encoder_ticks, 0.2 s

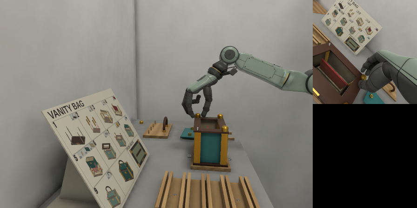R joints -9 9 105 9 -78 -15, 607 132 155, 0 -1 -100, 91 42 0, 27, tips 19 33 149, 31 79 150, 8 79 150, -13 48 79. Torso joints 784. Base. Camera 389 1086 373, 38 -91 -18, -92 -39 -1
1949,2150,3240,2156,1161,1876,27,19,33,149,31,79,150,8,79,150,-13,48,79,784,0,0,2048

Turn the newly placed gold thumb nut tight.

1994,2181,3199,2282,1116,1679,27,19,33,149,31,79,150,8,79,150,-13,49,78,784,0,0,2048
